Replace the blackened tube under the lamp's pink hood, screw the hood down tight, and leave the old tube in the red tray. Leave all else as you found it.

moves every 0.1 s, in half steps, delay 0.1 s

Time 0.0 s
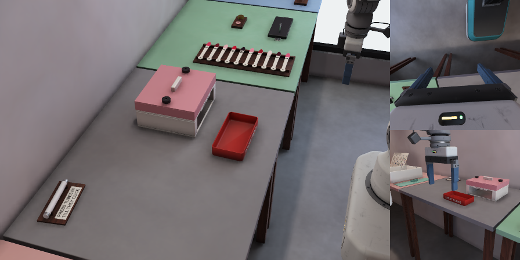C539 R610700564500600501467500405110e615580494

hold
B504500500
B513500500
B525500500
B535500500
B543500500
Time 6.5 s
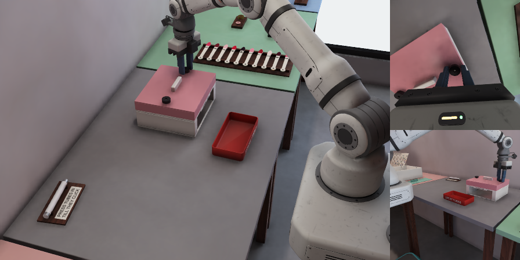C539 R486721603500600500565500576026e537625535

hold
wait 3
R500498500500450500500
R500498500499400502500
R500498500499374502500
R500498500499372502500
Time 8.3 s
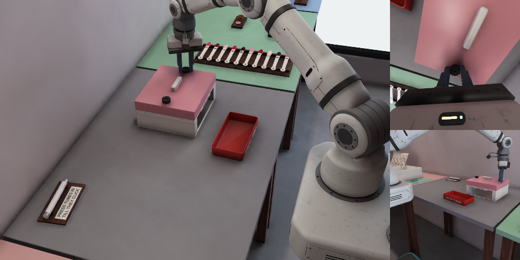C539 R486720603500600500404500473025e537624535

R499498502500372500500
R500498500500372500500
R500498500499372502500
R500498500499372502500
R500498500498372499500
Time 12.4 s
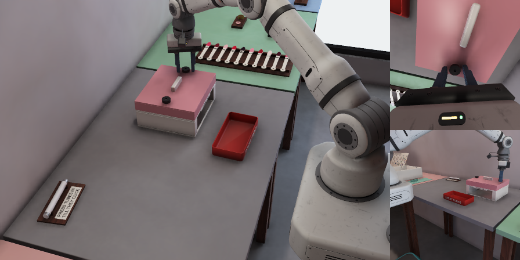C539 R486720603500600500400500505038e537625535

R500500500500622500500
R500500500500620500500
R500500500500620500500
R501498498501622498500
R500498500501622498500
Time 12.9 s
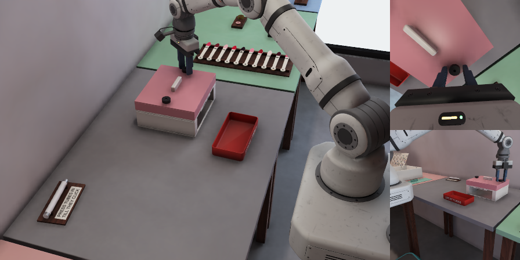C539 R486720604500600500455500589038e537625535

R500500500500620500500
R500500500502596501462
R502500501500552500500
R500498500
R500500500500500500500
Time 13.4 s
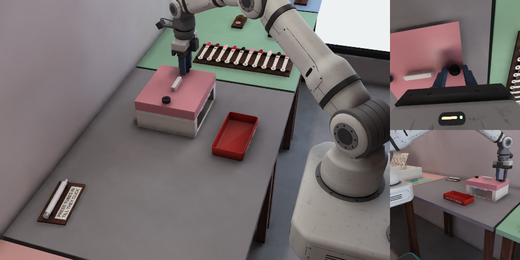C539 R486720604500600500539500592035e537625535

hold
hold
R500500500500474500500
R500500500500430500500
R500500500500394500500
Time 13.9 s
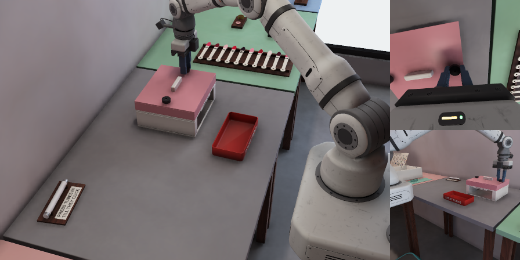C539 R486720603500600500534500594025e537625535

R500500500500380500500
R500500500499380502500
R500500500499380502500
R500500500499380502500
R500500500499378502500
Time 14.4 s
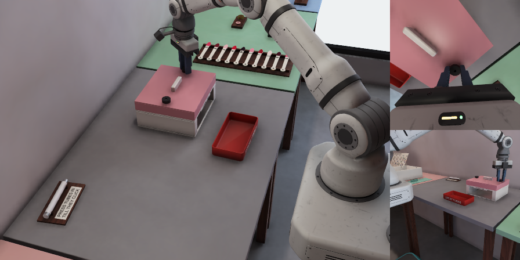C539 R486720603500600500440500580025e537625535

R500500500497378501500
R500500500498378499500
R500500500498380499500
R500500500500380500500
R500500500500378500500
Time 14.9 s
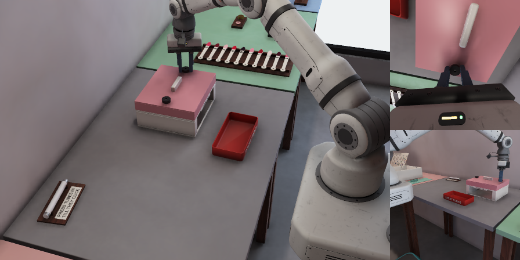C539 R486720603500600500401500487025e537624535

R500500500498378499500
R500500500498378499500
R500500500498380499500
R500500500498380499500
R500500500498378499500
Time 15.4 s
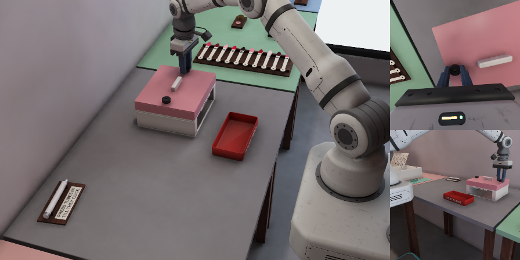C539 R486720603500600500463500407025e537624535

R500500500497378501500
R500500500497378501500
R500500500498380499500
R500500500498380499500
R500500500498378499500
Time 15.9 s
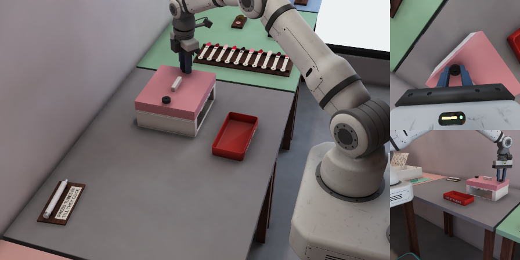C539 R486720603500600500563500422025e537624535

R500500500498378499500
R500500500498378499500
R500500500498380499500
R500500500498404499500
R500500500498448499500
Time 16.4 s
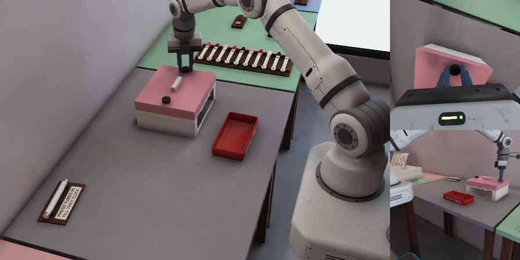C539 R486720603500600501599500516025e537624535

hold
hold
hold
R500500500500500500513
hold
hold
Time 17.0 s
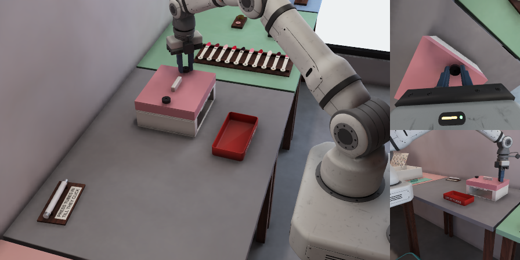C539 R486720603500600500592500538025e537624535

hold
hold
hold
R500498500500526500500
R500498500500570500500
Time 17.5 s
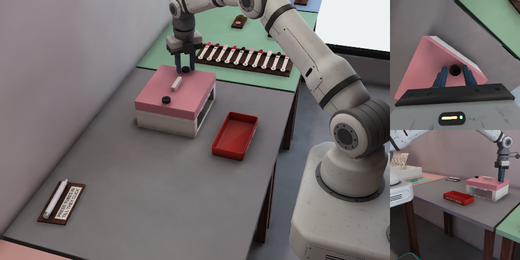C539 R486720603500600500593500537038e537624535

R500500500500606500500
R500500500500620500500
R500500500500622500500
R500500500500622500500
R501500498500620500500
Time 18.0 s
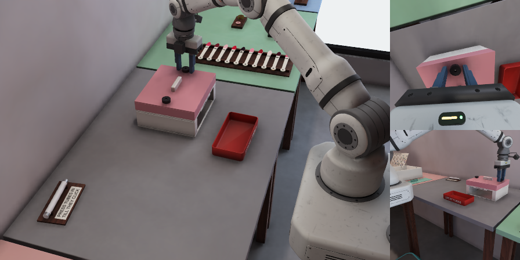C539 R485720604500600500585500448038e537624535

R501500498500620500500
R500498500501620498500
R500498500501622498500
R500500500500622500500
R502500501500622500500
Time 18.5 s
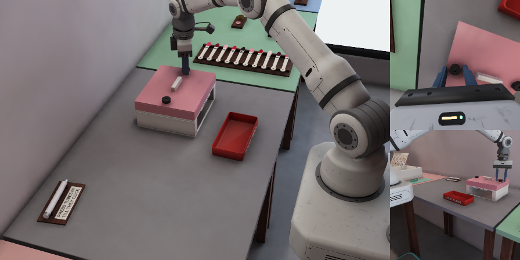C539 R485720603500600500496500400038e537624535

R502500501500620500500
R500500500500620500500
R500500500500620500500
R500498500500622500500
R500500500501622498500
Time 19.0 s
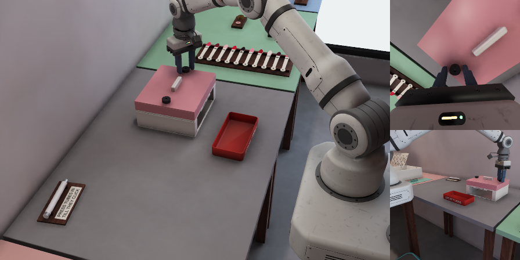C539 R486720604500600500411500454038e537625535

R501500498501622498500
R501500498500620500500
R500498500502620501500
R500498500502620501500
R498500499500622500500
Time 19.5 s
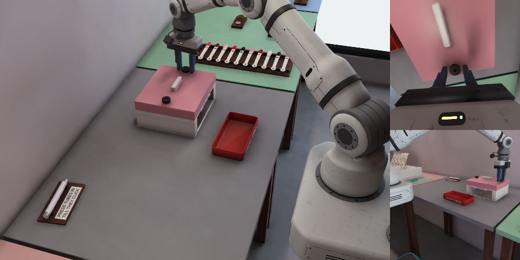C539 R486720604500600500416500555038e537625535

R500500500500622500500
R502500501500622500500
R500498500501620498500
R500498500501620498500
R500500500500596500462
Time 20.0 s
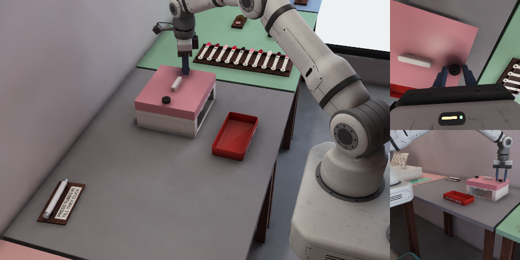C539 R486720603500600500507500600038e537625535

R500500500502552501500
hold
hold
hold
hold
R500500500500474500500
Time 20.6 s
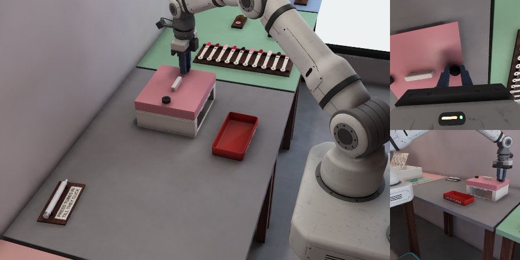C539 R485720603500600500539500592025e537624535

R500500500500430500500
R500500500498394499500
R500500500498380499500
R502500501498378499500
R502500501499380502500
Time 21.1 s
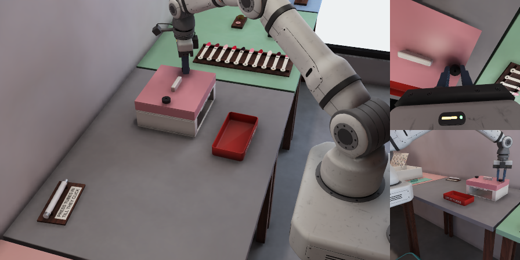C539 R485720603500600500478500598025e537624535

R502500501497380501500
R502500501498378499500
R501500503500378500500
R501500503500378500500
R499500502498380499500
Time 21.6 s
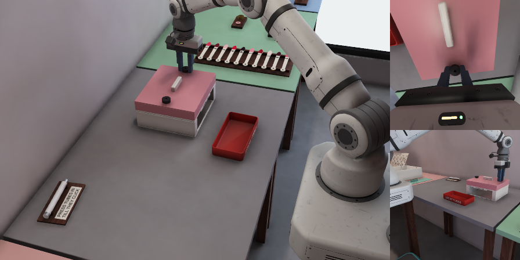C539 R486720603500600500404500528025e537624535

R499500502498380499500
R499500502500380500500
R499500502500378500500
R499500502500378500500
R499500502500378500500
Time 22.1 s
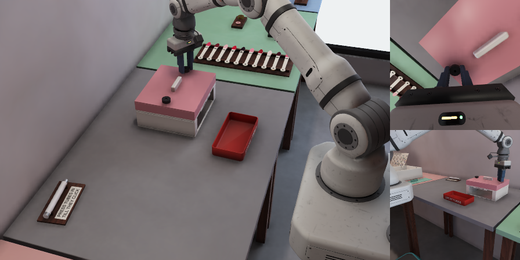C539 R486720603500600500428500431025e537624535

R499500502500380500500
R499500502500380500500
R497500501499378502500
R497500501499378502500
R497500501498378499500
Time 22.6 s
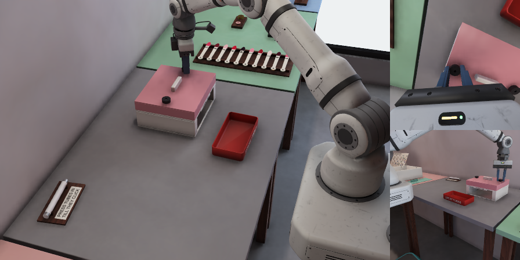C539 R486720603500600500525500403025e537624535

R498500499498380499500
R498500499498380499500
R498500499497378501500
R498500499497378501500
R498500499498378499500
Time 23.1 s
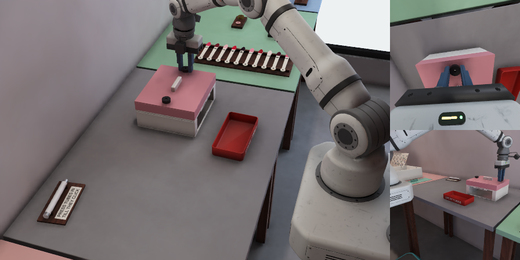C539 R486720604500600500597500474025e537624535

R500500500500404500500
R500500500500450500500
hold
R500500500498498499500
hold
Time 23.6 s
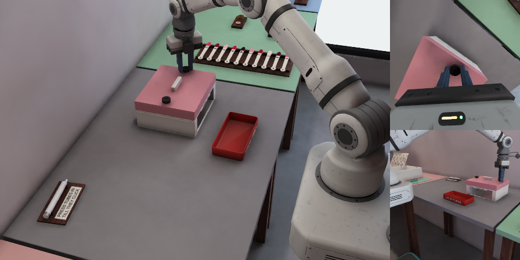C539 R486720604500600501593500537025e537624535

hold
R500500500500500500513
hold
hold
hold
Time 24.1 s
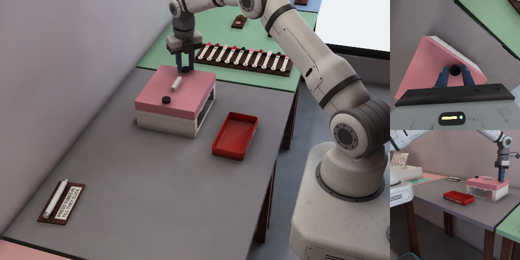C539 R486720604500600500592500538035e537624535

R501498498500508500500
R501498498500548500500
R500500500500590500500
R500500500500616500500
R500500500500620500500
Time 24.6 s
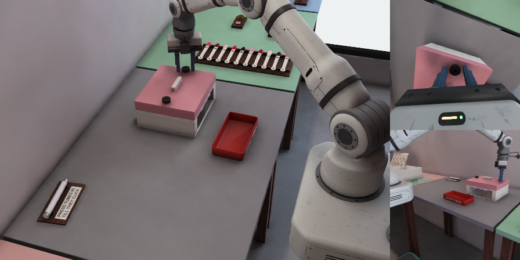C539 R486720603500600500600500498038e537624535

R500498500500622500500
R500500500501620498500
R500500500501620498500
R500500500500620500500
R500498500502622501500
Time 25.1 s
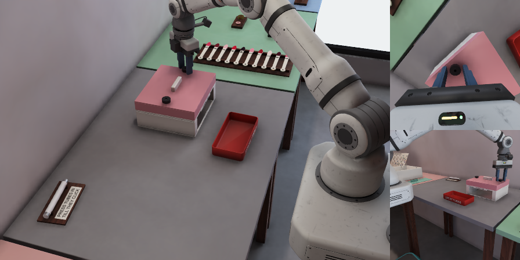C539 R485720603500600500548500412038e537625535

R502500501500622500500
R500500500500622500500
R500500500500620500500
R501498498501620498500
R501498498501620498500
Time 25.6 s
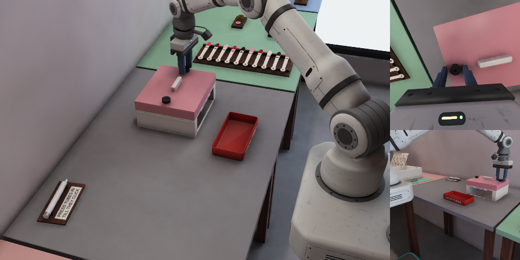C539 R486720604500600500447500415038e537624535

R500500500500622500500
R500500500500622500500
R500500500500622500500
R500500500500620500500
R500500500502620501500
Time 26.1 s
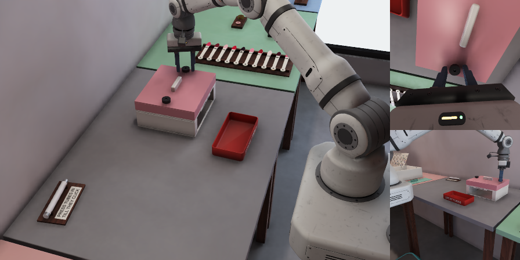C539 R485720603500600500400500505038e537625535

R502500501502622501500
R500498500500622500500
R500500500500620500500
R500500500501620498500
R501500498501622498500
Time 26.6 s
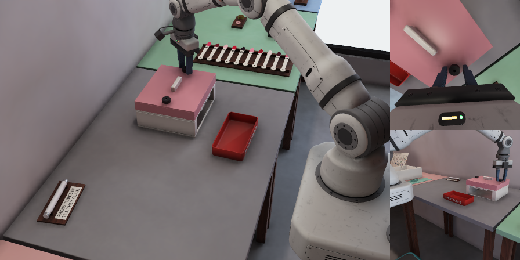C539 R486720604500600500455500589038e537625535

R501498498500622500500
R500500500500614500462
R500498500500574500500
R500500500
hold
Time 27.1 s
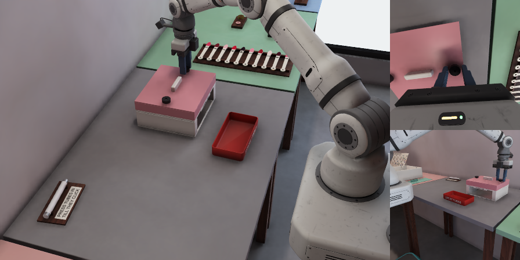C539 R486720603500600500538500592029e537625535

hold
hold
R500500500500492500500
R500500500500454500500
R500500500500410500500
R500500500500384500500
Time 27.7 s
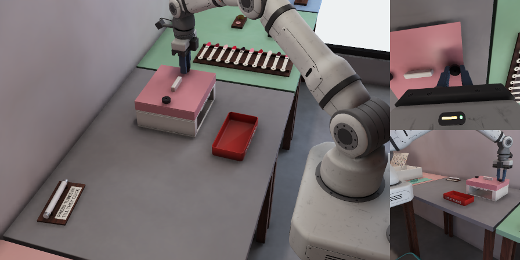C539 R486720603500600500528500596025e537625535

R500500500499380502500
R502500501499380502500
R502500501499380502500
R502500501499378502500
R501500503500378500500
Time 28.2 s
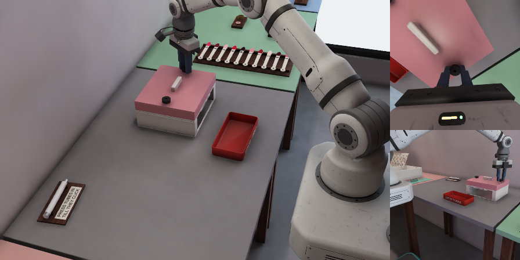C539 R486720603500600500432500573025e537624535

R501500503500378500500
R501500503498380499500
R499500502498380499500
R499500502498380499500
R499500502500378500500
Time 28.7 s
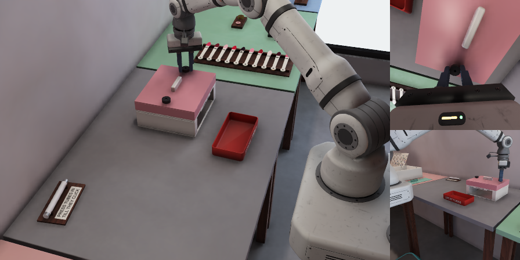C539 R486720603500600500403500477025e537624535

R499500502500378500500
R499500502500378500500
R499500502500380500500
R499500502500380500500
R499500502498378499500
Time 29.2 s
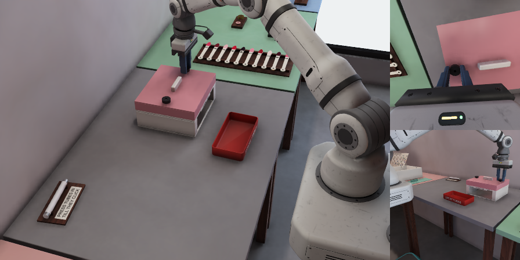C539 R486720603500600500473500404025e537624535

R499500502498378499500
R499500502500378500500
R497500501499380502500
R498500499497380501500
R498500499497378501500
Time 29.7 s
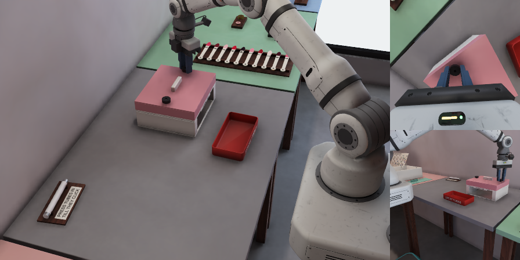C539 R486720603500600500570500429025e537624535

R500500500498378499500
R500500500500378500500
R500500500500388500500
R500500500498426499500
hold
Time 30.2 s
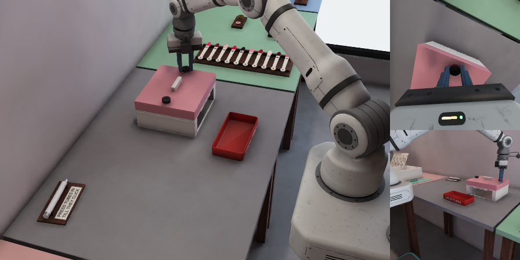C539 R486720604500600501597500525025e537624535

R500500500500494500500
hold
hold
hold
R500500500500500500513
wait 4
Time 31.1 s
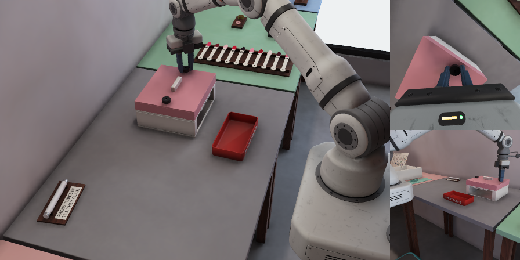C539 R486720604500600500593500538025e537624535

hold
hold
hold
R500500500500526500500
R500500500500572500500
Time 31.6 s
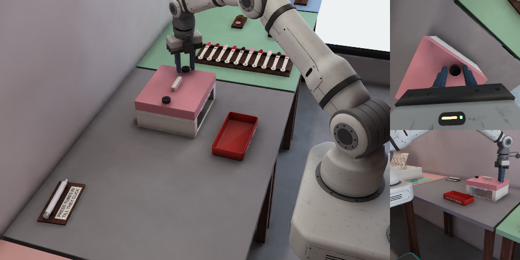C539 R486720604500600500593500537038e537624535

R500498500500610500500
R500498500500624500500
R500498500500624500500
R500500500500624500500
R500500500501624498500
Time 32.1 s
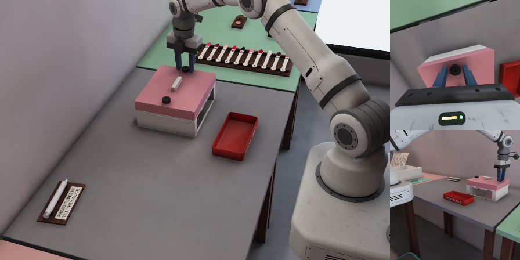C539 R485720604500600500584500445038e537624535

R501500498501626498500
R501500498500626500500
R500500500500626500500
R502500501500624500500
R500500500501624498500
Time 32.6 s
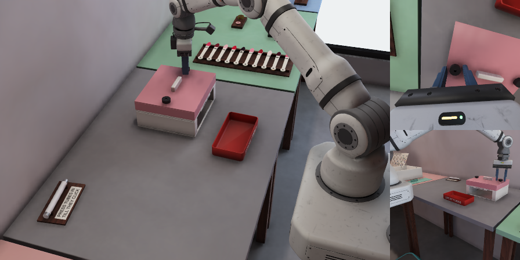C539 R486720604500600500490500401038e537624535

R500498500501624498500
R500498500500624500500
R500500500502626501500
R500500500502626501500
R501500498500624500500
